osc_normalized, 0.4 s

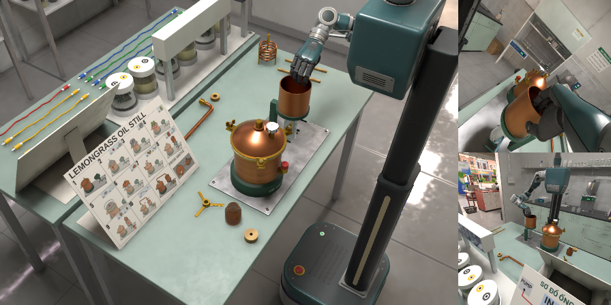R 314 -123 246, 4 34 -94, -13 93 33, 25, tips 15 27 124, 21 66 125, 4 66 125, -13 67 121, -28 69 110. Base. Camera -194 1091 1250, 39 -57 -73, -83 -56 -1

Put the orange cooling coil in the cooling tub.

[-0.001, -0.001, 0.137, 0.000, 0.000, 0.000, 0.47, 0.000, 0.000, 0.000, 0.000, 0.000, 0.000, 0.000, 0.000, 0.000, 0.000, 0.000, 0.000, 0.000, 0.000, 0.000, 0.000, 0.000, 0.000]
